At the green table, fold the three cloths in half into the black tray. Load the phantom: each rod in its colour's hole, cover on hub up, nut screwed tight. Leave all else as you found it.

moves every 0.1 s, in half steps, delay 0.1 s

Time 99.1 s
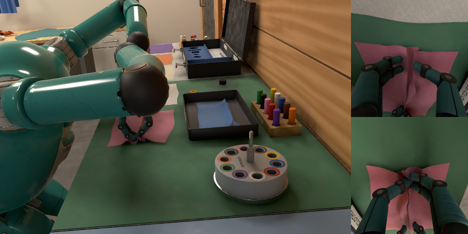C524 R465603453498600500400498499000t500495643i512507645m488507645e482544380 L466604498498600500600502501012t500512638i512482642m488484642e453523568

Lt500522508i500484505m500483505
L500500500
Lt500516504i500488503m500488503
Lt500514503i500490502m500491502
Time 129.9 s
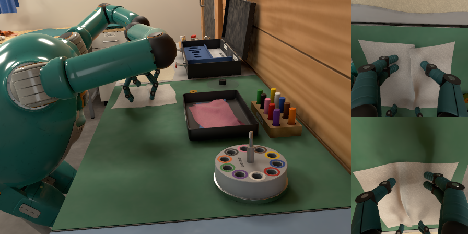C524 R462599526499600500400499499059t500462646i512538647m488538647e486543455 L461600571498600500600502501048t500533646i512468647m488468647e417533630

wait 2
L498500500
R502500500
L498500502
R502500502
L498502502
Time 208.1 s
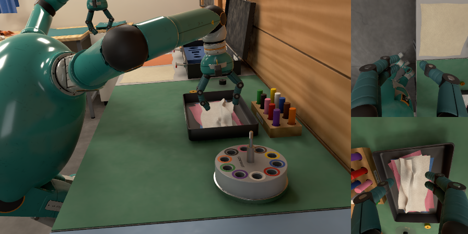C524 R527585461509600500400509502066t500458645i512540647m488541646e472530407 L413549613500600501600500493042t500530646i512471647m488471646e348522632

hold
R504498499500504500500t500503500i500497500m500497500
R509496498500510502500t500511500i500489500m500489500
R513492497502518502500t500512500i500488500m500488500
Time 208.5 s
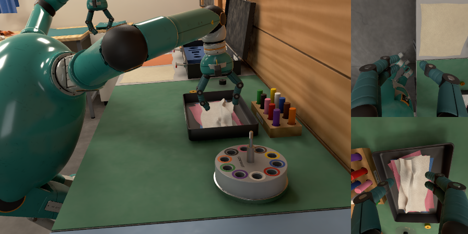C524 R527584461509600499400509504064t500459645i512539647m488540646e473530407 L413549613500600501600500493042t500530646i512471647m488471646e348522632

R518490494502522502500t500512500i500488500m500488500
R522488493501526504500t500504500i500497500m500497500
R524488493501528504500t500508498i500493499m500494499
R524490493501528504500t500503500i500497500m500497500
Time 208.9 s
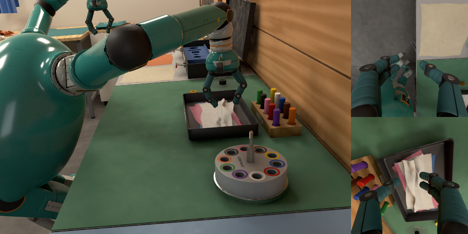C524 R531582460506600499403506522041t500471646i512528647m488529647e476531409 L413549613500600501600500493042t500530646i512471647m488471646e348522632

R522488493501530504500t500504500i500495500m500495500
R524488493501530504500t500500501i500499500m500499500
R524490493501528504500t500512497i500491498m500491498
R524492493501528504500t500501500i500499500m500498500
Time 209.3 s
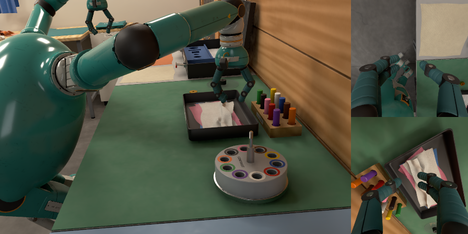C524 R536580458503600499409503541033t500475645i512524647m488525646e479531411 L413549613500600501600500493042t500530646i512471647m488471646e348522632

R524492491502530502500t500507498i500494499m500495499
R524494491500530502500t500495501i500503501m500502501
R523496489500530500500i500502501
R525498489500530500500
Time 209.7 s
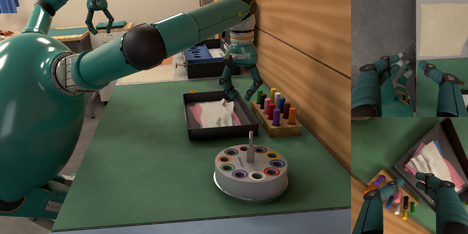C524 R542578456500600500422500562025t500479644i512521646m488521646e483532414 L413549613500600501600500493042t500530646i512471647m488471646e348522632

R525498489500528500500t500498501
R525498489500528500500
R525498489498530500500
R525500489498530500500
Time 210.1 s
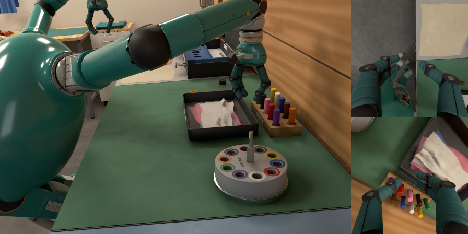C524 R547577453500600500438500578030t500476645i512523647m488523646e486533416 L413549613500600501600500493042t500530646i512471647m488471646e348522632

R525500489500530500500
R525500489500528500500
R525500489500528500500
R524500491500530500500
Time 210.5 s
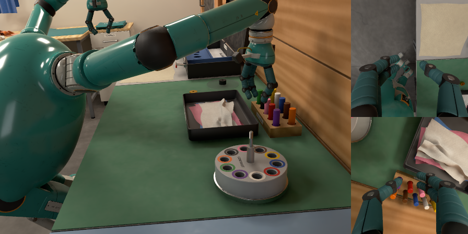C524 R553577451499600500457500590030t500476645i512523647m488523646e489534419 L413549613500600501600500493042t500530646i512471647m488471646e348522632

R523500491500530498500
R523500491498530498500
R521502490500528500500
R522504493500526500500
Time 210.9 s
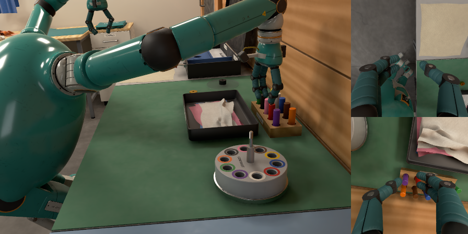C524 R558577449500600500479500598030t500476645i512523647m488523646e491536422 L413549613500600501600500493042t500530646i512471647m488471646e348522632

R524508493500522500500
R521512496500516500500
R517514498498512500500
R510510500498508500500
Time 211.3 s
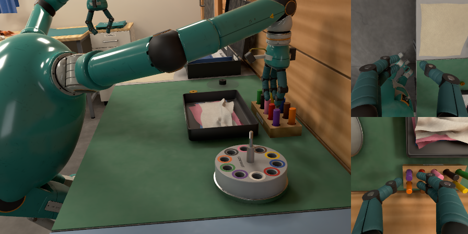C524 R562579448500600501492499600030t500476645i512523647m488523646e494537424 L413549613500600501600500493042t500530646i512471647m488471646e348522632

hold
R500500500
hold
R500500500t500504500i500496500m500497500
R500504500t500504499i500496499m500498500
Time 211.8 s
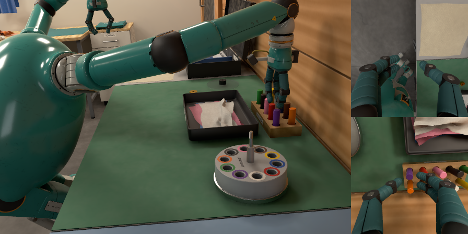C524 R563580448500600500496500600030t500476645i512523647m488523646e495538425 L413549613500600501600500493042t500530646i512471647m488471646e348522632

R502508498t500513496i500489497m500490498
R502512498t500503499i500497499m500498500
R502516498502500500500t500510497i500492498m500492498
R501520496t500495502i500504501m500502501
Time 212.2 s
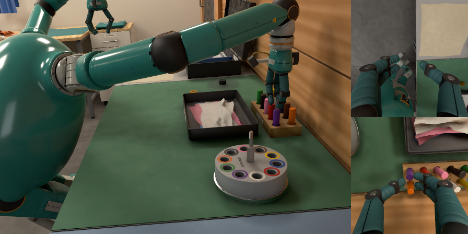C524 R564582447500600500496500600015t500484643i512515645m488517646e495538425 L413549613500600501600500493042t500530646i512471647m488471646e348522632

R500520498
R500518500i500505502
R500518500
R500514498
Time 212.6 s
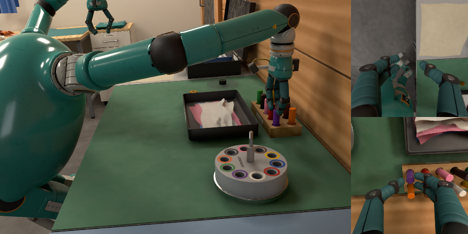C524 R564586447500600500496500600021t500480645i512518646m488518646e494538424 L413549613500600501600500493042t500530646i512471647m488471646e348522632

R500510498
hold
hold
hold
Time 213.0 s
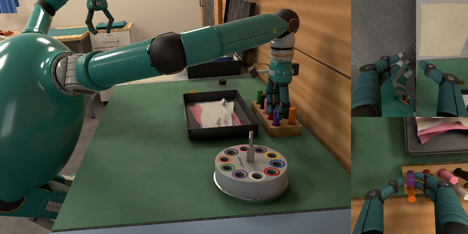C524 R564588447500600501496499600022t500480645i512519647m488519646e494538424 L413549613500600501600500493042t500530646i512471647m488471646e348522632

Rt500504500i500494499m500496500
Ri500494499
Ri500495500m500496500
Rt500504500i500496500m500495500
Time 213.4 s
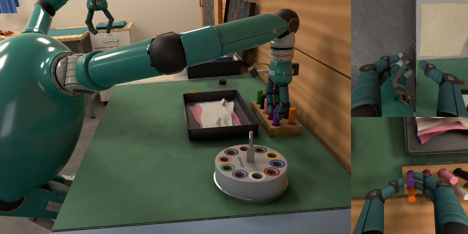C524 R564588447500600500496500600017t500482645i512516646m488516646e494538424 L413549613500600501600500493042t500530646i512471647m488471646e348522632

Rt500504500i500496500
Rt500504500i500495500m500495500
Rt500501500i500499500m500499500
Rt500505498i500497498m500496498
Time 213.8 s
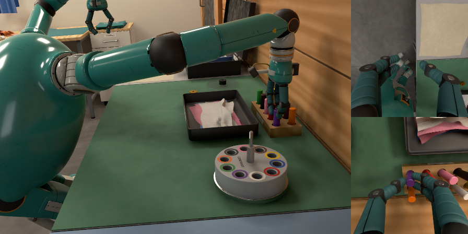C524 R564588447500600501496499600010t500485646i512512647m488513647e494538424 L413549613500600501600500493042t500530646i512471647m488471646e348522632

Rt500510496i500493497m500493497
Rt500513494i500491496m500491496
hold
Ri500491496m500490496
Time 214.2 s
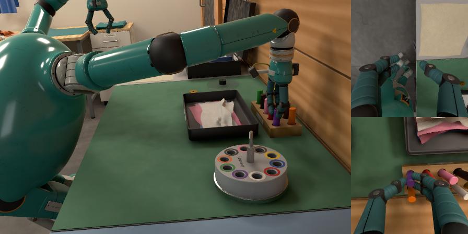C524 R564588447500600501496499600008t500487645i512511646m488512646e494538424 L413549613500600501600500493042t500530646i512471647m488471646e348522632

hold
hold
R500494500
R500488500
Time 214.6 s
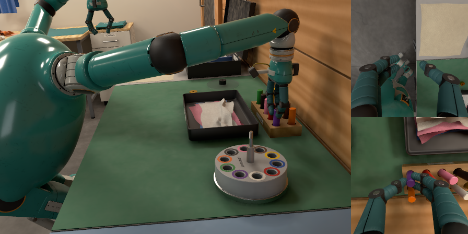C524 R564588447500600500496500600008t500487645i512511646m488512646e494538424 L413549613500600501600500493042t500530646i512471647m488471646e348522632

R500482500
R500478500
R500472502
R500468500
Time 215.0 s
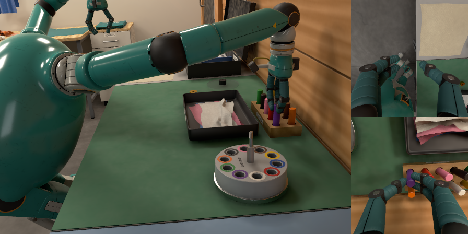C524 R564584447500600501496499600008t500487645i512511646m488512646e494538424 L413549613500600501600500493042t500530646i512471647m488471646e348522632

R499466494
R501464488
R499460475
R498456461500498500500
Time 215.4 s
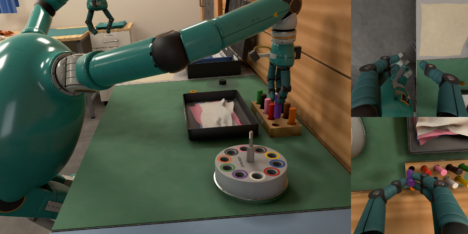C524 R564575444500600501496499600008t500487645i512511646m488512646e495538426 L413549613500600501600500493042t500530646i512471647m488471646e348522632

R493460449500496500500
R488468444498494500500
R480480434498490500500
R475488429500488500500
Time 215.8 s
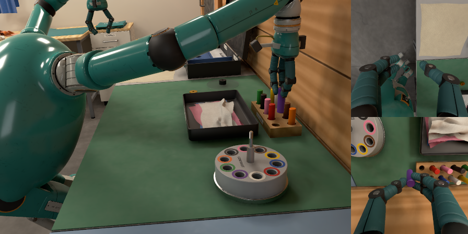C524 R561568431500600500491500600008t500487645i512511646m488512646e492535423 L413549613500600500600500493042t500530646i512471647m488471646e348522632

R473494428500486500500
R473494428500486500500e466492468
R471494428498486500500
R473494428500486500500
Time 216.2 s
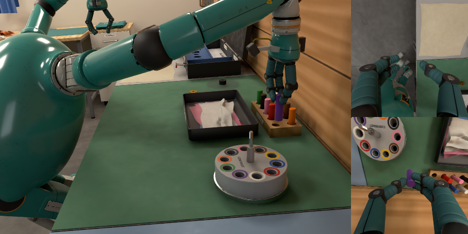C524 R555567415500600500480500598008t500487645i512511646m488512646e485533415 L413549613500600500600500493042t500530646i512471647m488471646e348522632

R473494428500486500500
R473494428498486500500
R471494426498486500500
R471494428500486500500
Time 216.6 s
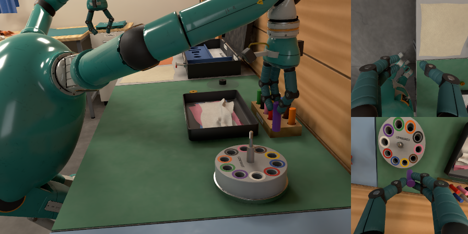C524 R548565399500600500470500595008t500487645i512511646m488512646e479531411 L413549613500600500600500493042t500530646i512471647m488471646e348522632

R466496433500488500500
R460496442498488500500
R451496454498488500500
R446498468500490500500
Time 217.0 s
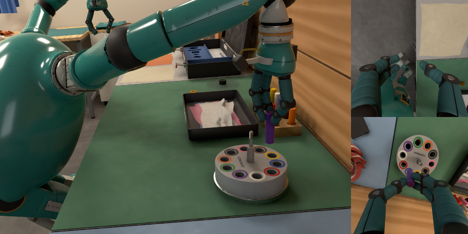C524 R539565387500600500461500592008t500487645i512511646m488512646e471530406 L413549613500600500600500493042t500530646i512471647m488471646e348522632

R444500475500492500500
R445504480500492500500
R460514485500494500500
R477524491
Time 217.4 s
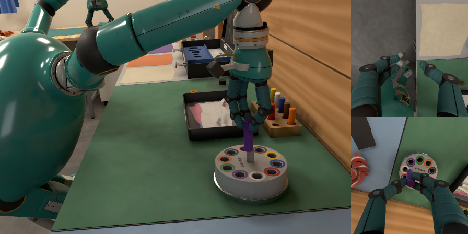C524 R528566382501600500456500590008t500487645i512511646m488512646e459530400 L413549613500600501600500493042t500530646i512471647m488471646e348522632

R492526498
R498524500
R500518500
R500514500
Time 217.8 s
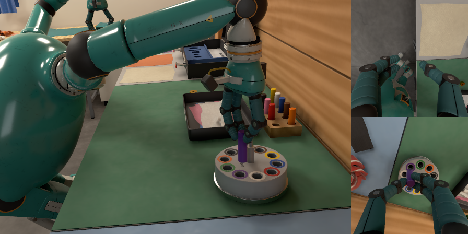C524 R527572382500600500455500590008t500487645i512511646m488512646e457531398 L413549613500600501600500493042t500530646i512471647m488471646e348522632

hold
hold
hold
R500502500
R500504500
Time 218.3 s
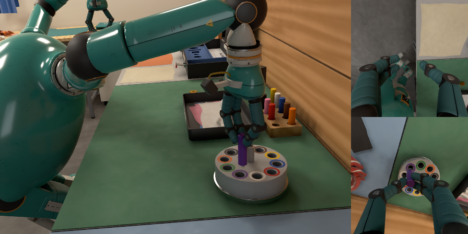C524 R527573382500600500456500590008t500487645i512511646m488512646e456532398 L413549613500600501600500493042t500530646i512471647m488471646e348522632

R498508500502500500500
R496510499
R498510500504498501500
R498510500
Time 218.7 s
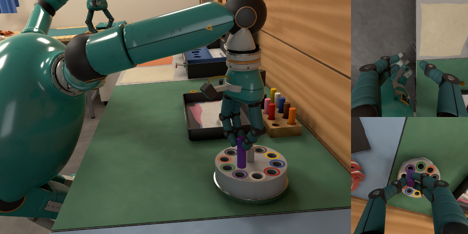C524 R526575382500600502455498589008t500487645i512511646m488512646e456532398 L413549613500600501600500493042t500530646i512471647m488471646e348522632

R498512500502500500500
R496514499
R498512500502500500500
R500510500
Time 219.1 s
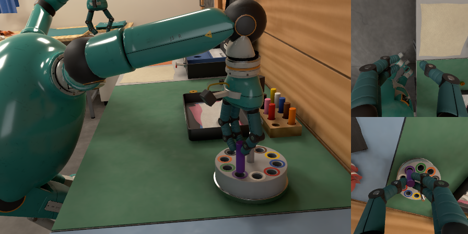C524 R526577382500600503455497589008t500487645i512511646m488512646e455533397 L413549613500600501600500493042t500530646i512471647m488471646e348522632

R500508500
R500506500
hold
hold
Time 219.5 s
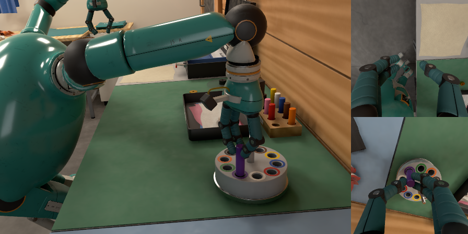C524 R526579382499600503455497589008t500487645i512511646m488512646e455534397 L413549613500600501600500493042t500530646i512471647m488471646e348522632

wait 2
R498502500
R498504500
R500506500e498510498
R500508500
R500508500
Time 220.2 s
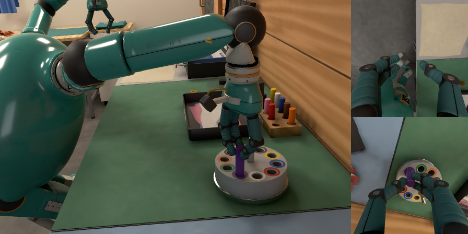C524 R526580382500600504455497589008t500487645i512511646m488512646e455535396 L413549613500600501600500493042t500530646i512471647m488471646e348523632

R500506500
R500506500
R500506500
R500506500i500492497m500489495
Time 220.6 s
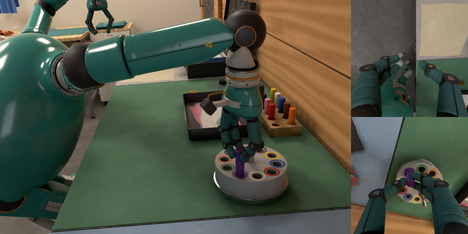C524 R525582382499600503455497589008t500487645i512511646m488512646e455536396 L413549613500600501600500493042t500530646i512471647m488471646e348523632

R500506500
R500506500
R500506500
R500508500
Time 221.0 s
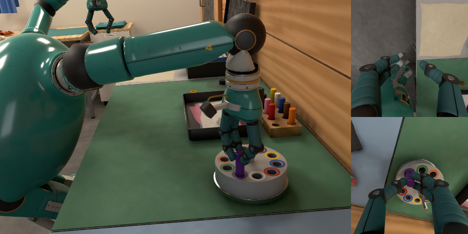C524 R526583382499600503455497589007t500487645i512511646m488511646e455536396 L413549613500600501600500493042t500530646i512471647m488471646e348523632

R500508500
R500506500
R500506500
R500506500
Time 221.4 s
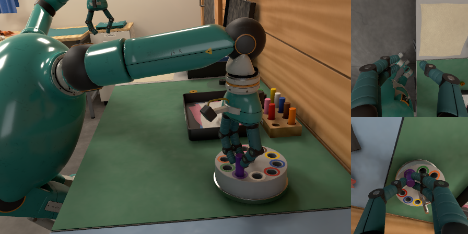C524 R525584382499600503455497589007t500487645i512511646m488511646e454536396 L413549613500600501600500493042t500530646i512471647m488471646e348523632

R500506500
R500506500
R500506500
R500506500
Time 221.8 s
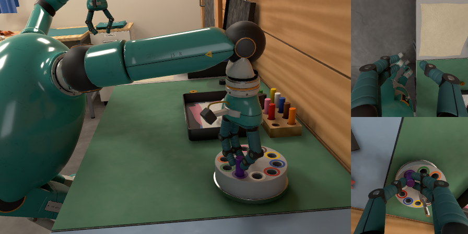C524 R525586382499600503455497589007t500487645i512511646m488511646e454537396 L413549613500600501600500493042t500530646i512471647m488471646e348523632

R500506500
R500508500
R500508500
R500500500
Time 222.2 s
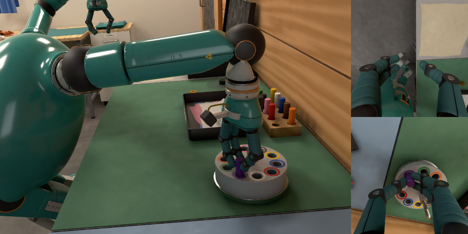C524 R526587382500600504455497589007t500487644i512511646m488511646e454537396 L413549613500600500600500493042t500530646i512471647m488471646e348523632

hold
hold
hold
hold
hold
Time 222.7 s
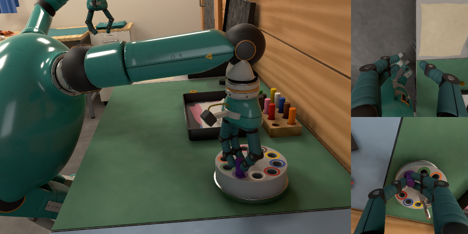C524 R526587382499600504455497589008t500487645i512511646m488512646e454537396 L413549613500600501600500493042t500530646i512471647m488471646e348523632

Rt500507498i500495499m500493498
Rt500502500i500499500m500498500
Rt500499500i500501500m500501500
R500502498t500498500i500502500m500502500
Rt500497499i500504499m500503499
Rt500497500i500504500m500503500
Rt500497500m500503500
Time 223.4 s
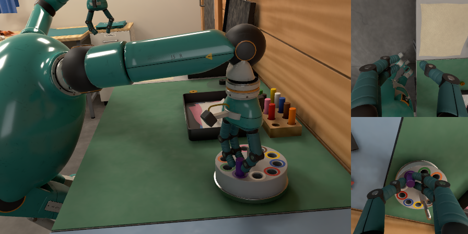C524 R526587381499600504455497589014t500484645i512515646m488515646e454537396 L413549613500600501600500493042t500530646i512471647m488471646e348523632

Rt500499500i500502500m500502500
Rt500498500i500503500m500502500
Rm500502500
Rt500498501
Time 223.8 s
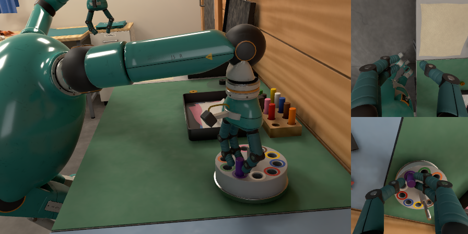C524 R526587381499600503455497589019t500481645i512518646m488517646e454537396 L413549613500600501600500493042t500530646i512471647m488471646e348523632

Rm500502501
hold
R500498500
R500494500
R500488500
R500482502
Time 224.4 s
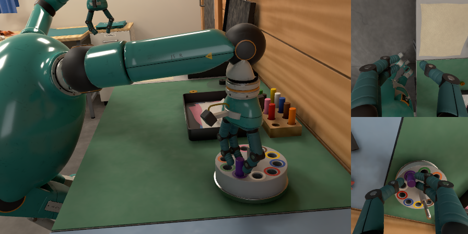C524 R526586381499600503455497589022t500480646i512518646m488519647e454537396 L413549613500600501600500493042t500530646i512471647m488471646e348523632

R500476502
R500470502
R500464500
R500456500
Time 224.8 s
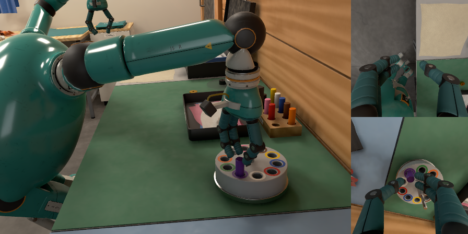C524 R525580382499600503455497589022t500480646i512518646m488519647e455534397 L413549613500600501600500493042t500530646i512471647m488471646e348523632

R501452504
R508452512500502500500
R519460525500506500500
R533480544498510500500
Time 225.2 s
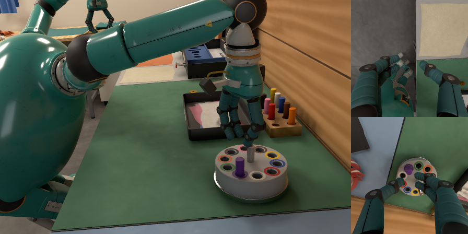C524 R527569384500600503456497590022t500480646i512518646m488519647e459531399 L413549613500600501600500493042t500530646i512471647m488471646e348523632

R544496561498512500500
R549502566500514500500
R549504566500514502500
R547504566500514500500
